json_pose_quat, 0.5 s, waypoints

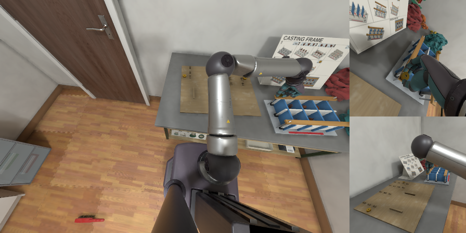R 503 -391 122, 0 1 -100, 21 -98 -1, 19, tips 13 28 124, 24 63 125, 6 61 126, -10 43 56, -22 42 51. Base. Camera 4 162 670, 44 6 -90, 14 -99 0
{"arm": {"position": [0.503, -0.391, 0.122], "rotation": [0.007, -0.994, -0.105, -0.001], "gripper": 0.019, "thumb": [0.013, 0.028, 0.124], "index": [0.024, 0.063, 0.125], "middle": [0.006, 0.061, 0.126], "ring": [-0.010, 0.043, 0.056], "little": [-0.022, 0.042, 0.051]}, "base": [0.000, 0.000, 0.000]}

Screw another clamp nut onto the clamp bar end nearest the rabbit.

{"arm": {"position": [0.503, -0.389, 0.120], "rotation": [0.000, -0.895, 0.447, 0.000], "gripper": 0.005, "thumb": [0.016, 0.036, 0.122], "index": [0.023, 0.059, 0.124], "middle": [0.006, 0.056, 0.123], "ring": [-0.010, 0.042, 0.056], "little": [-0.021, 0.041, 0.052]}, "base": [0.000, 0.000, 0.001]}
